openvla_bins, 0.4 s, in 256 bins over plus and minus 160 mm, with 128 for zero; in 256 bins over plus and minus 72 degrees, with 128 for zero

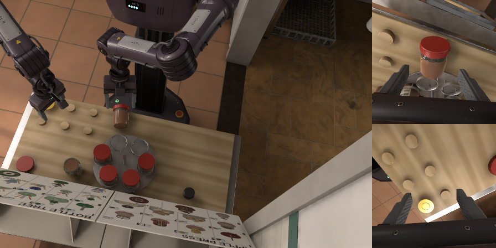R -458 -53 1292, -13 43 90, -58 70 -42, 75. L -241 -72 1386, -9 71 70, 99 -3 16, 83. Base. Camera 2227, 13 -42 -90

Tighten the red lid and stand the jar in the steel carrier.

128 128 128 128 128 128 174 126 151 149 128 129 129 192 128 128 128
